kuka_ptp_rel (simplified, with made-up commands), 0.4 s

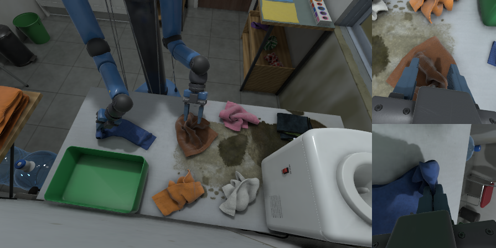R joints -36 22 70 -43 -103 11, 525 -72 800, 23 -65 -72, 24 -68 69, 7. L joints 32 -12 127 23 -76 -40, 463 358 888, 71 0 -71, -12 -98 -12, 50. Torso joints 644. Base. Camera 824 367 1540, -45 -5 -89, -14 99 2

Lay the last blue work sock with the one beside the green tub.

R: PTP_REL {A1 -4.85, A2 5.99, A3 -18.40, A4 -9.28, A5 -0.11, A6 10.72}
R: GRIP(0.0)
L: PTP_REL {A1 -0.03, A2 -0.05, A3 0.08, A4 -0.03, A5 0.00, A6 0.03}
